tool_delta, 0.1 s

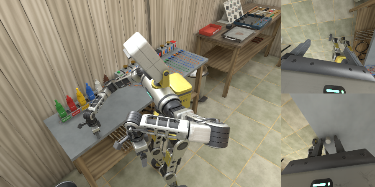R -409 1076 830, 1 100 1, -51 0 86, 36. L -73 734 455, 0 100 0, -37 0 93, 110. Base. Camera 1095, -6 65 76, 100 9 0

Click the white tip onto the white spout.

R500500503500500500500 L500500500 B500500500
